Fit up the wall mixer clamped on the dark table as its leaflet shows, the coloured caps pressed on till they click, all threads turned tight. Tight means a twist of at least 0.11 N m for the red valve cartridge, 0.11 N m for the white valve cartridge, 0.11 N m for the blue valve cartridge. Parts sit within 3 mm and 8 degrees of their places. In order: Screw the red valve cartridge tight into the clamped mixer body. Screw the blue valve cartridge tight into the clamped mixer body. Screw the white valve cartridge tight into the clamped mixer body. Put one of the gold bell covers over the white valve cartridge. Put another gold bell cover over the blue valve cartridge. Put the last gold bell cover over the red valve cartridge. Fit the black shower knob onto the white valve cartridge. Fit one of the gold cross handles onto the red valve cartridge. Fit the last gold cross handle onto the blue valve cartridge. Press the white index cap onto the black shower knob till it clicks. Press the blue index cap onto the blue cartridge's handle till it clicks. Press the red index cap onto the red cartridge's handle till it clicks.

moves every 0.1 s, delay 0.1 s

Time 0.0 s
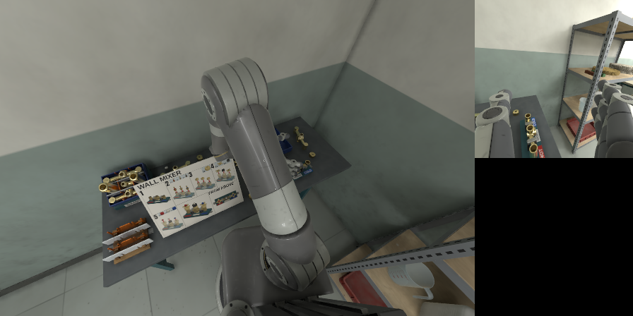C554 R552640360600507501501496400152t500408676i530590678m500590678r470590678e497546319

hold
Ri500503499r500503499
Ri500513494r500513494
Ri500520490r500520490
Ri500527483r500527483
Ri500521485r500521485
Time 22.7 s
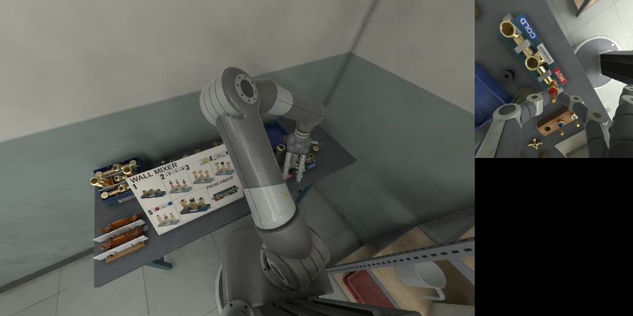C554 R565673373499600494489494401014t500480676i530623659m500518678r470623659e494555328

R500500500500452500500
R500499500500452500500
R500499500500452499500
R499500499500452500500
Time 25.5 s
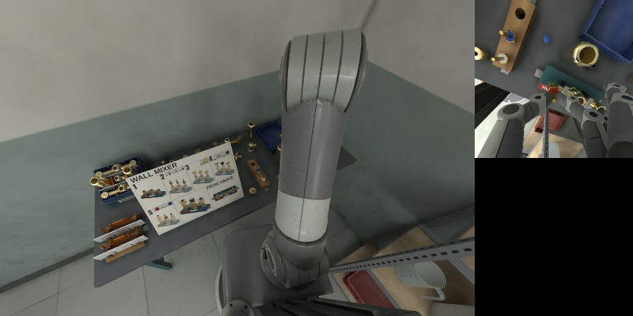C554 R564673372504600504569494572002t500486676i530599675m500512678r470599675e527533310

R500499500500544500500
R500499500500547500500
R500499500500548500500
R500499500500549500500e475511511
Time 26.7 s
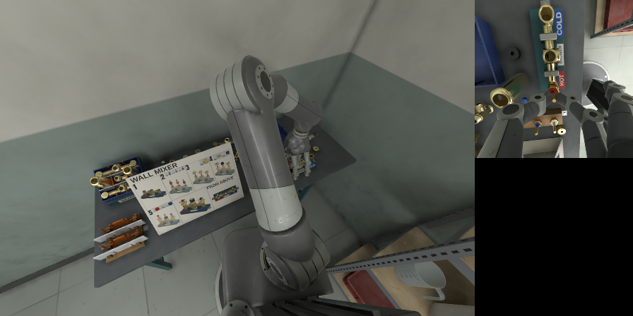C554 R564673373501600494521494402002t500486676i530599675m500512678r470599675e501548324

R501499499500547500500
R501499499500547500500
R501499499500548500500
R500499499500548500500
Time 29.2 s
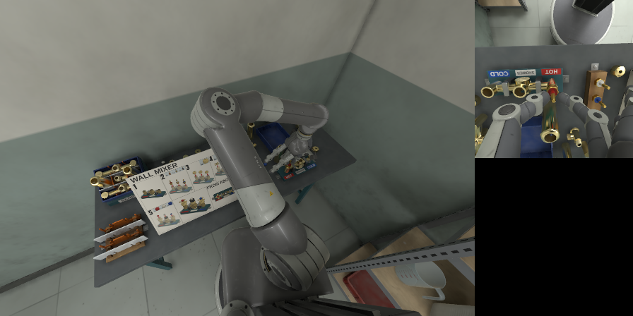C554 R565673372495600498408494461014t500480676i530624657m500518678r470624657e485569334

R500499501500453500500
R499500501500451500500
R499500500500452500500
R500499500500452500500
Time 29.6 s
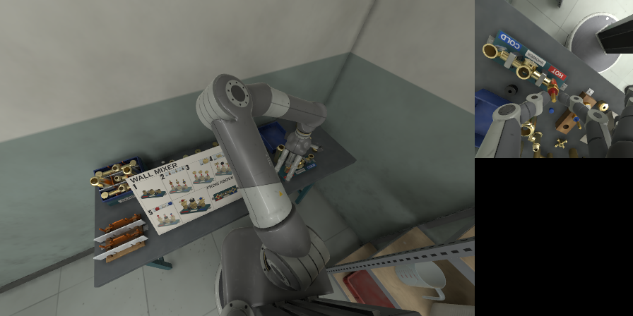C554 R565673373497600495453494412014t500480676i530624657m500518678r470624657e492559330

R500499500500452500500
R499500500500452499500
R499500500500452499500
R499499500500451500500
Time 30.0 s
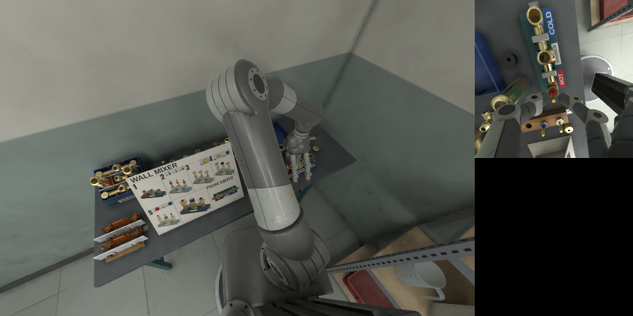C554 R564673373502600494526494404014t500480676i530624657m500518678r470624657e499550325

R500499499500452500500
R500500499500452500500
R499500499500452500500
R500500500500452500500
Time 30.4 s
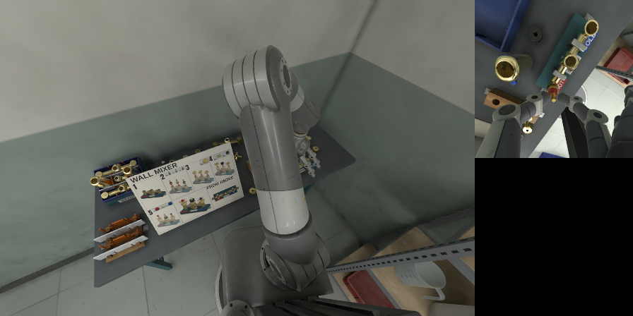C554 R564673372505600497585494448014t500480676i530624657m500518678r470624657e508541319

R500500499500452500500
R500499499500452500500
R500499500500452500500t500505500m500496500
R501500499500452501500
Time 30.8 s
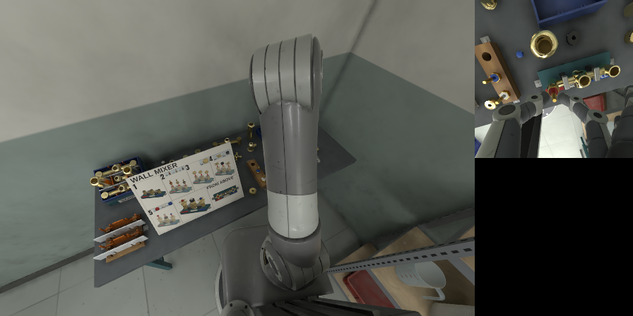C554 R564673372506600501598494520014t500480676i530624657m500518678r470624657e518536314

R501500499500457501500t500505500m500496500
R501499500500466500500t500505500m500495500
R500500500500478500500t500500499m500495500
R500500500500491500500t500504498i500499501m500494497r500499501
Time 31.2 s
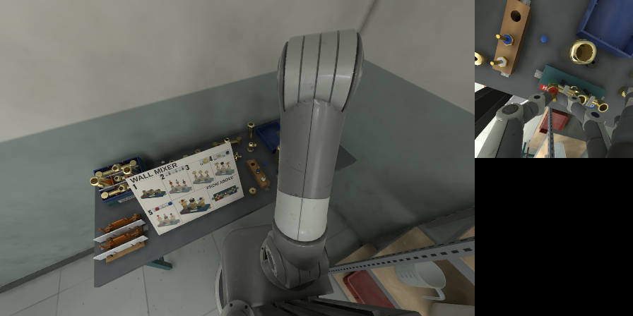C554 R564673372504600504566494575006t500484676i530624657m500514678r470624657e527533310

R500500500t500511495i500495504m500484492r500495504
Rt500518492i500493506m500475487r500493506
Rt500518491i500492506m500474486r500492506
R500499500500506500500t500518492i500492506m500473486r500492506
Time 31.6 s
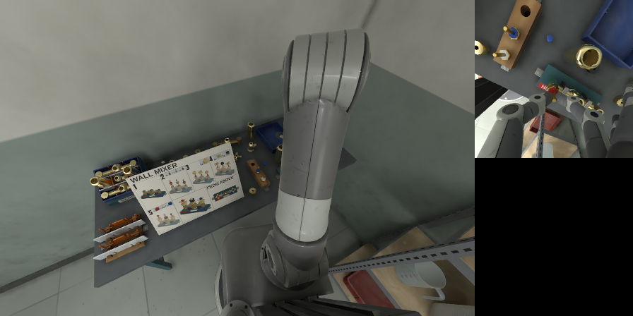C554 R564673372504600505559494580003t500486675i530620660m500512677r470620660e528533310

R499499500500517500500i500492506r500492506
R499499500500530500500i500492505r500492505
R499499501500541500500i500492505r500492505
R500500501500546500500i500492505r500492505
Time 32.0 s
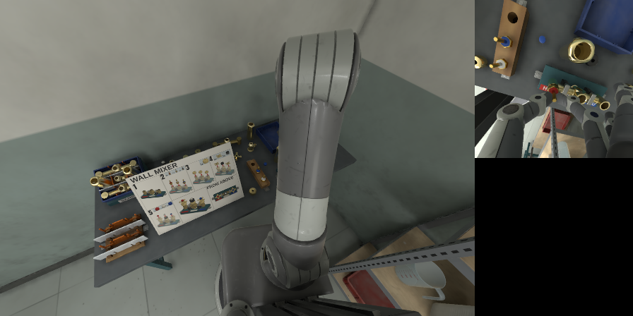C554 R564673372505600504578494563002t500486675i530611668m500512677r470611668e525533311

R500500501500547500500i500492505r500492505
R500500501500548500500i500492504r500492504
R500499501500548500500i500492504r500492504
R500499500500548500500e475514512
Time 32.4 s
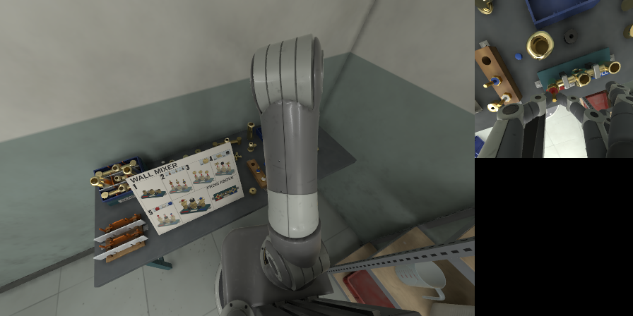C554 R564674372506600500600494495002t500486675i530601673m500512677r470601673e516537315

R501500500500548500500
R501500500500548500500
R501500500500548500500
R501500500500548500500
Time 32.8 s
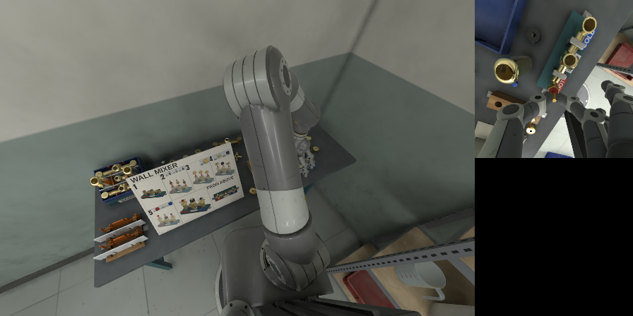C554 R564674372504600496570494429002t500486675i530596676m500512677r470596676e506544321

R501500500499548500500
R501500500499548500500
R501500499500548500500
R501500499500548500500
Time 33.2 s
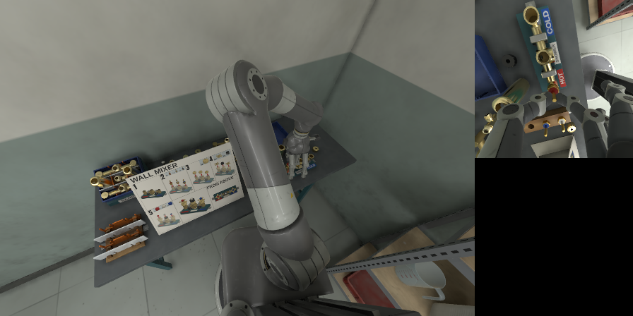C554 R564674373500600494503494400002t500486675i530596676m500512677r470596676e497552327

R501500499500548500500
R501500499500548500500
R501500498500547500500
R501500498499542500500
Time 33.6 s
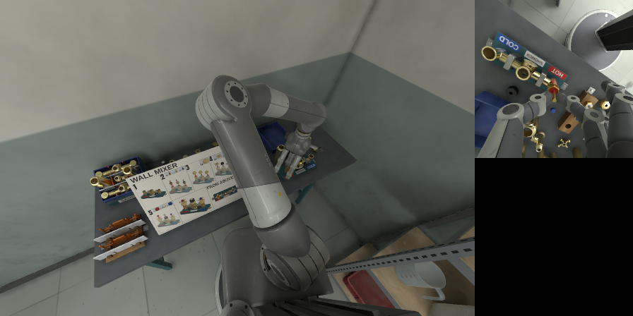C554 R564674373496600496434494425002t500486675i530596676m500512677r470596676e489562332

R500500498499534500500
R500500498500523500500t500509496m500486494
R500500498500513500500t500501500m500499500
R500500498500506500500t500498500m500501500
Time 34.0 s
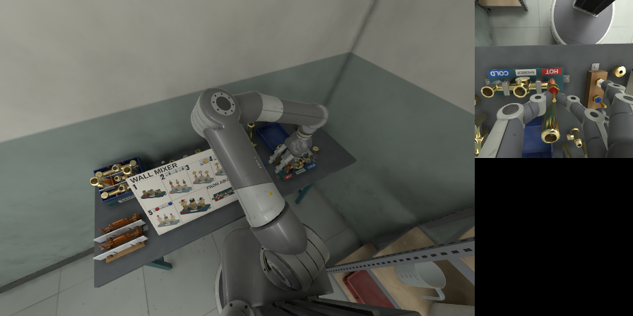C554 R565674373495600498405494468003t500486675i530596676m500512677r470596676e484571334

R500500499t500498500m500502500
Rt500497499m500503499
hold
Rm500502500
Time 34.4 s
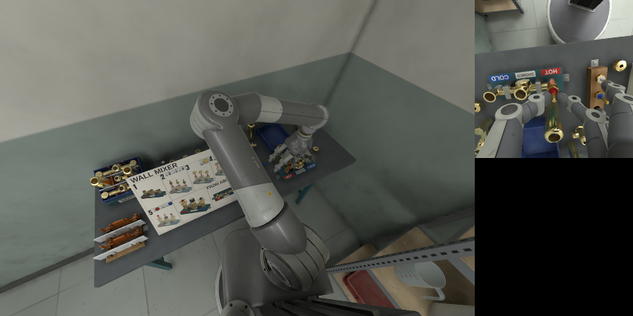C554 R565674373495600499404494473008t500483676i530596676m500515678r470596676e484572335

R500500500500493500500t500498500i500510495r500510495
R500500500500482500500i500517491m500501501r500519489
R500500500500471500500i500517490r500519488
R501500500500460500500i500516489m500501500r500516489
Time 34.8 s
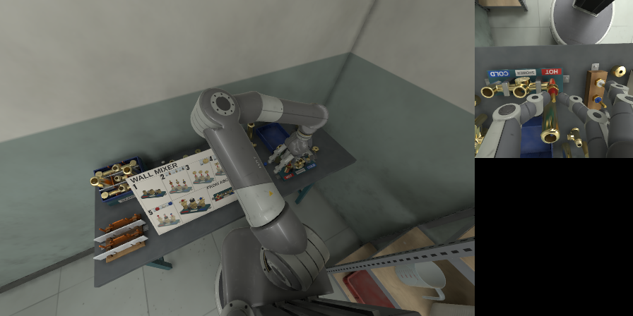C554 R565674373495600498408494461012t500481675i530605672m500517678r470605671e485569334

R500500500500453500500t500499501i500513490r500511492
R499499500500451500500r500508494e518474489
R499499500500451500500i500505495r500505496
R500499501500452500500
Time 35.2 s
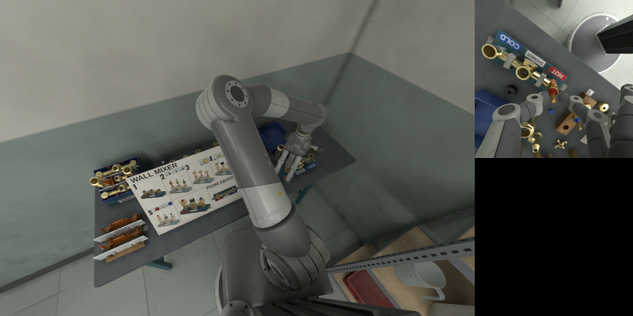C554 R565674372497600495453494412014t500480676i530622660m500518678r470622659e492559330

R499500501500452500500i500502498
R499500500500452500500
R499499499500452500500
R500499499500452500500
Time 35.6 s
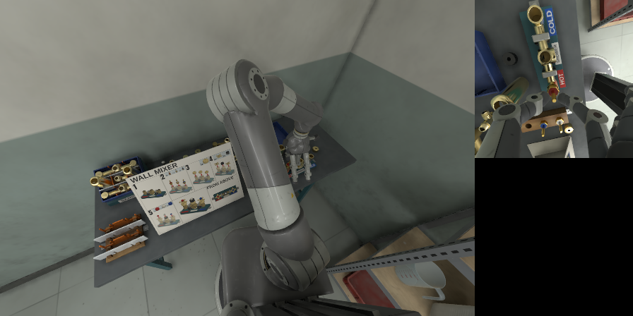C554 R564674373501600494526494404015t500480676i530625657m500518678r470625657e500550325

R500500500500452500500
R500500500501452500500
R500500499501452500500
R500499499500452500500
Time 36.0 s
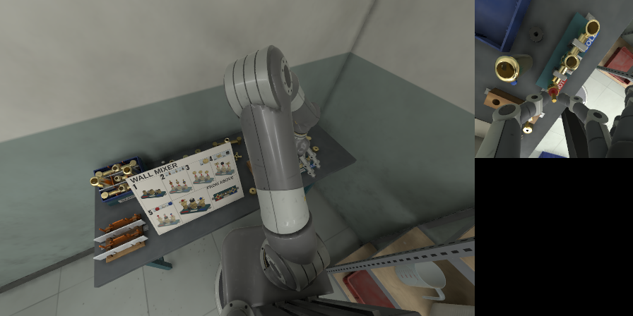C554 R564674373505600497585494448015t500480676i530625657m500518678r470625657e509542319

R499499499500452500500
R499500500500452500500
R500500499500452500500t500506500m500496500
R501500499500452500500
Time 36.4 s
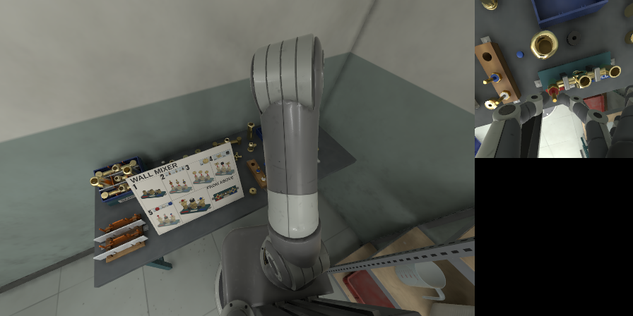C554 R564674373506600501598494520015t500480676i530625657m500518678r470625657e519536314

R501500499500457500500t500506500m500496500
R500499500500466500500t500506500m500496500
R500499500500478500500t500501500m500499500
Rt500507496i500497503m500489495r500498502
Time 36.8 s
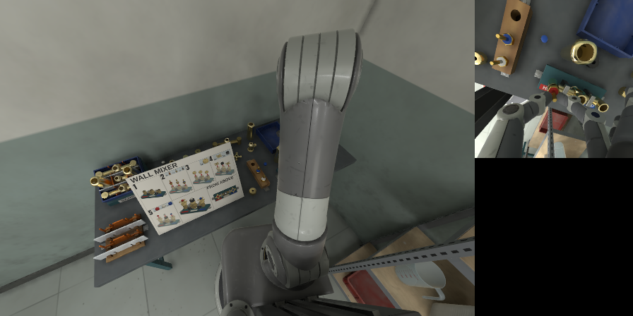C554 R564674372504600504565494575006t500485677i530625657m500515678r470625657e527533311

R500500500500499500500t500514493i500494505m500478490r500495505
Rt500519490i500493506m500472485r500491508
Rt500518491i500492506m500473486r500492507
Rt500518491i500492506m500473486r500492506
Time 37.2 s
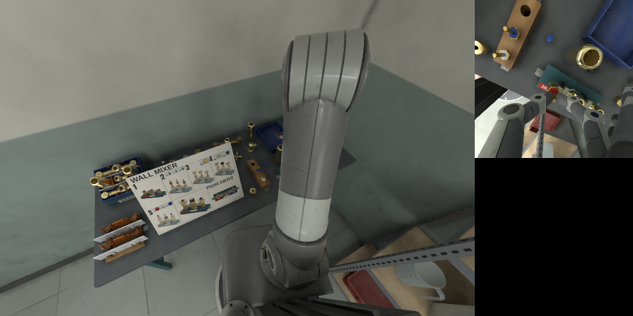C554 R564674372504600505559494580003t500486676i530620661m500513677r470620661e528533310

Ri500492506r500492506
Ri500492505
R500498500i500492505r500498501
Ri500492505
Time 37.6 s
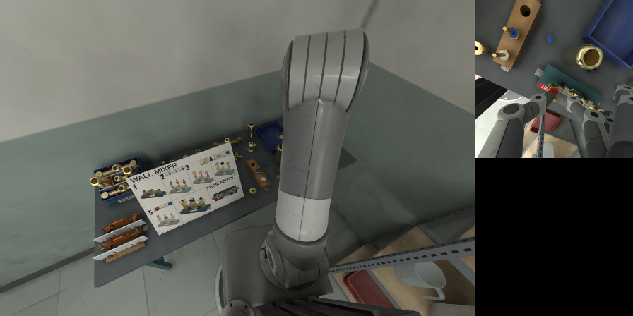C554 R564674372504600505559494580003t500487675i530610668m500513677r470609670e528533310

Ri500492505
Ri500492504r500497502
R500498500500502500500i500494503r500495503
R500498500500511500500
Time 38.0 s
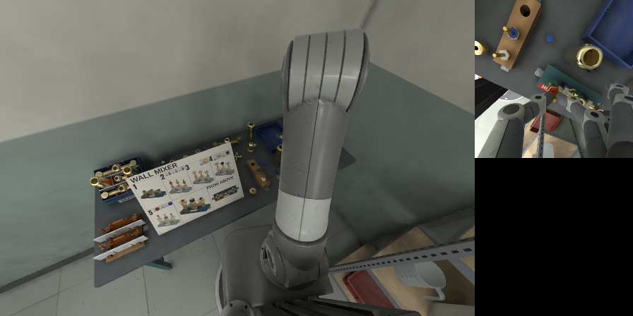C554 R564674372504600505559494580003t500487675i530600674m500513677r470607670e528533310

R500499500500522500500i500496502r500498501
R500499501500535500500i500497501r500498501
R500498501500544500500
R500499500500548500500
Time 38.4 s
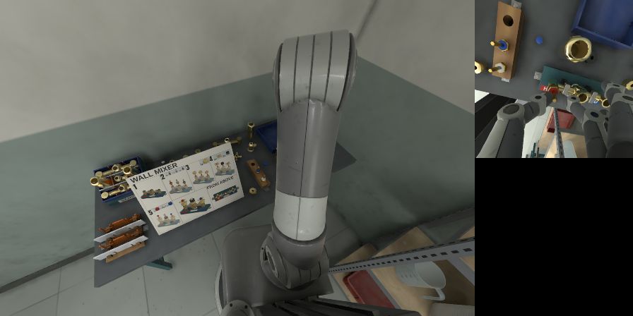C554 R564674372505600503582494556002t500487675i530595676m500512677r470603673e524534312

R500499500500548500500r500498501
R500499500500548500500
R500499500500548500500e475513511
R501499500500548500500
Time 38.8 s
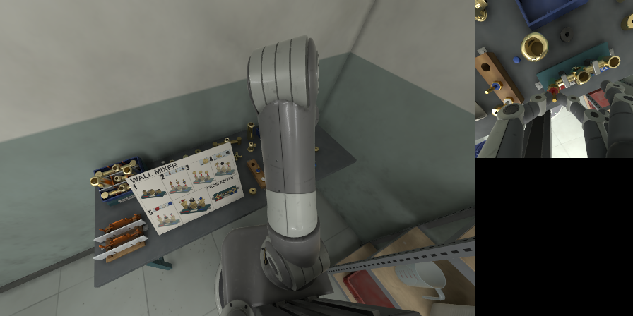C554 R564674372506600499599494486002t500487675i530594676m500512677r470601674e515538316

R501499500500548500500
R501499500500548500500
R501499500500548499500
R501499499500548499500
